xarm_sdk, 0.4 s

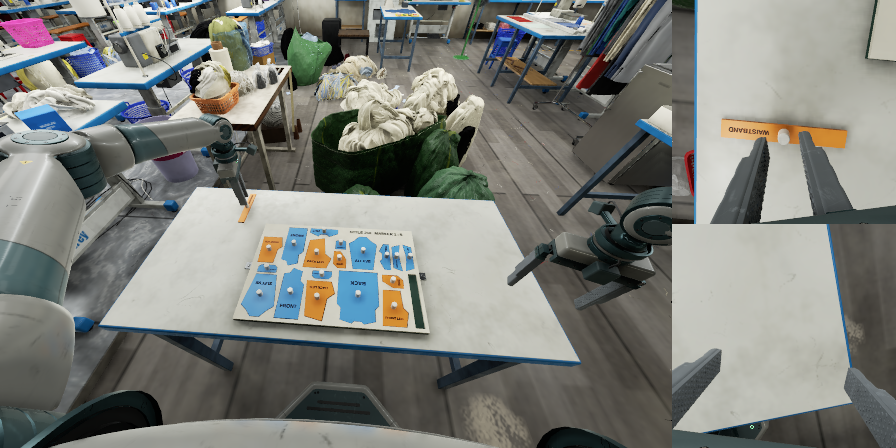R 406 -468 111, 0 0 -100, -36 -93 0, 128. L 736 380 52, 0 0 -100, -97 -24 0, 32. Base. Head 4 49. Camera 133 4 626, 66 4 -75, 7 -100 0
right.set_servo_cartesian([406.0, -468.0, 111.4, -180.0, -0.3, -21.3])
right.set_gripper_position(850)
left.set_servo_cartesian([735.6, 379.6, 52.2, -180.0, -0.1, -76.3])
left.set_gripper_position(211)
base.move(0.0, 0.0, 0.0)
head.move(3.8, 48.7)

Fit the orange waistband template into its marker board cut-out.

left.set_servo_cartesian([735.7, 379.7, 47.9, -179.8, -0.1, -76.3])
base.move(0.1, -0.1, 0.0)
head.move(3.7, 48.7)
